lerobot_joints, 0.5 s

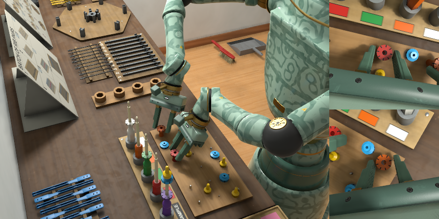R joints 91 41 -114 106 -141 46 33, 517 -131 805, 38 32 -87, 65 -76 0, 39. L joints 82 9 -105 93 67 -90 -57, 516 -7 804, 50 0 -87, 1 -100 0, 36. Torso joints 292. Base. Camera 864 734 1706, -29 -69 -66, -92 38 0
{"right_j1.pos": 90.5, "right_j2.pos": 41.3, "right_j3.pos": -114.2, "right_j4.pos": 106.2, "right_j5.pos": -140.9, "right_j6.pos": 45.8, "right_j7.pos": 32.7, "right_grip.pos": 35, "left_j1.pos": 82.5, "left_j2.pos": 9.4, "left_j3.pos": -104.9, "left_j4.pos": 92.6, "left_j5.pos": 67.2, "left_j6.pos": -89.5, "left_j7.pos": -56.8, "left_grip.pos": 33, "t1.pos": 291.6, "forward.pos": 0.0, "left.pos": 0.0, "turn_left.pos": 0.0}

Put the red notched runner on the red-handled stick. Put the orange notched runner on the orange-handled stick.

{"right_j1.pos": 90.4, "right_j2.pos": 41.3, "right_j3.pos": -114.1, "right_j4.pos": 106.4, "right_j5.pos": -141.4, "right_j6.pos": 46.0, "right_j7.pos": 32.9, "right_grip.pos": 0, "left_j1.pos": 82.5, "left_j2.pos": 9.4, "left_j3.pos": -104.8, "left_j4.pos": 92.5, "left_j5.pos": 67.3, "left_j6.pos": -89.5, "left_j7.pos": -56.9, "left_grip.pos": 0, "t1.pos": 291.6, "forward.pos": 0.0, "left.pos": 0.2, "turn_left.pos": 0.0}
